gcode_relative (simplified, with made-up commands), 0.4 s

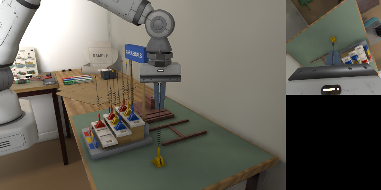R 489 -423 211, 0 0 -100, -85 52 0, 3. Base. Camera 159 -866 431, 50 80 -33, 85 -53 -1

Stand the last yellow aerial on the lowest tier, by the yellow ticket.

G91 G1 X-2.2 Y2.6 Z15.2 A0.0 B0.0 C-0.5 S0.0
